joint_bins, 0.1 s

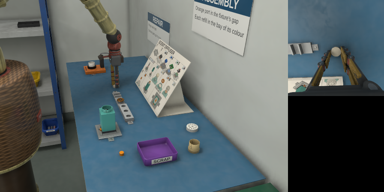R joints -47 54 29 60 0 36 37, 509 509 25, 1 0 -100, -18 98 0, 35. Torso joints 366. Base. Camera 505 -951 670, 10 89 -45, 99 -11 1

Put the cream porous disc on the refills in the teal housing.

128 126 128 129 128 128 128 63 128 128 128 128
